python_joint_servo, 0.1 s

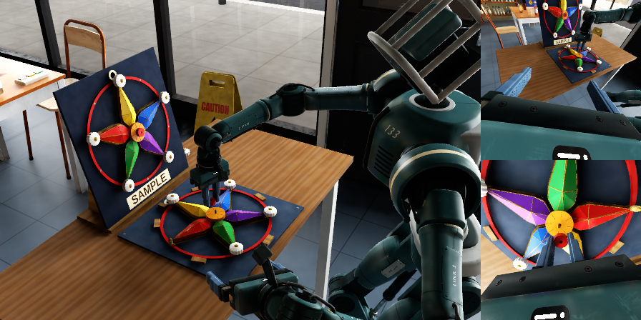R joints 82 14 -90 59 -95 84 -93, 578 -88 77, 0 0 -100, 66 75 0, 25. L joints 5 62 28 91 -59 85 -64, 437 421 289, 50 -79 -36, -87 -48 -13, 110. Torso joints 363. Base. Camera 361 1120 975, 9 -84 -53, -100 -10 -1
right.servo_j([1.436, 0.245, -1.577, 1.027, -1.665, 1.470, -1.630])
right.gripper.move(0.025)
left.servo_j([0.082, 1.090, 0.484, 1.588, -1.023, 1.484, -1.110])
left.gripper.move(0.110)
torso.move(0.363)
base.move(0.000, 0.000, 0.000)

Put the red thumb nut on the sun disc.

right.servo_j([1.431, 0.246, -1.581, 1.060, -1.670, 1.467, -1.596])
right.gripper.move(0.017)
